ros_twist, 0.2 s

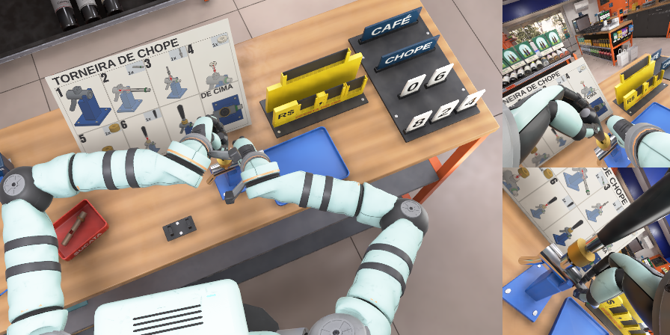R 506 -97 964, 16 -6 -99, 94 31 13, 5, tips 13 26 104, 13 49 106, 5 38 53. L 489 -50 1119, 9 -40 -91, -98 -22 0, 22, tips 12 -22 104, 18 -56 105, 3 -57 105. Base. Camera 18 -85 2197, 35 -2 -94, -5 -100 0

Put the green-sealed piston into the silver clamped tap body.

right_twist: {linear: {x: 0.000, y: 0.000, z: 0.000}, angular: {x: 0.00, y: 0.00, z: 0.00}}
right_gripper: {position: 0.007}
right_thumb: {thumb_x: -0.001, thumb_y: -0.010, thumb_z: 0.001}
right_index: {index_x: -0.001, index_y: 0.009, index_z: 0.001}
right_middle: {middle_x: 0.000, middle_y: 0.000, middle_z: 0.000}
left_twist: {linear: {x: 0.000, y: 0.000, z: 0.000}, angular: {x: 0.00, y: 0.00, z: 0.00}}
left_gripper: {position: 0.007}
left_thumb: {thumb_x: 0.000, thumb_y: 0.000, thumb_z: 0.000}
left_index: {index_x: 0.000, index_y: 0.000, index_z: 0.000}
left_middle: {middle_x: 0.000, middle_y: 0.000, middle_z: 0.000}
cmd_vel: {linear: {x: 0.000, y: 0.000}, angular: {z: 0.00}}
